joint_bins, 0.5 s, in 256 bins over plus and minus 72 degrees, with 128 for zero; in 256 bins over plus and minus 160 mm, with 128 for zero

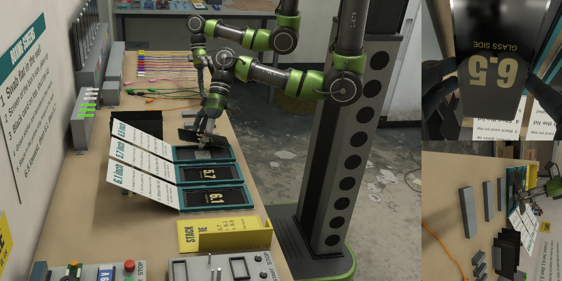R joints 24 -8 106 21 -109 -115, 368 -190 906, -9 89 -45, -5 45 89, 126, tips 0 -86 139, 12 84 140, -12 85 140. L joints -27 -12 110 -43 -98 -63, 430 149 857, 34 -2 -94, 2 100 -2, 67, tips 0 42 145, 12 -42 147, -12 -42 147. Torso joints 692. Base. Camera 590 1213 1463, -15 -85 -50, -99 15 5

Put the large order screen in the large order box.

128 128 128 128 128 128 255 128 128 128 128 128 128 128 128 128 131 126 123 128 135 129 106 128 128 128 128 128 128 128 128 128 128 128 128 128
